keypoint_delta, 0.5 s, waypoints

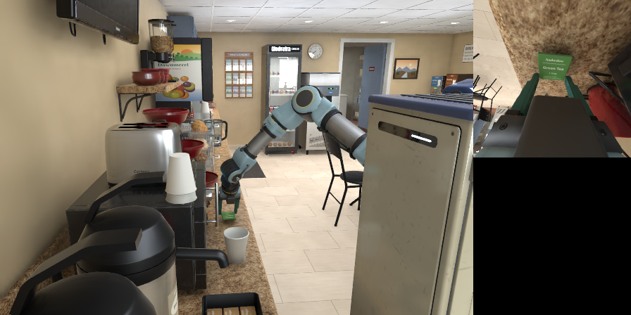R -38 558 1282, -9 86 50, -99 -1 -16, 54. Camera 1502, 0 25 97, 100 0 0

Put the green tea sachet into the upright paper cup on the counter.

R560466410404451557432445508
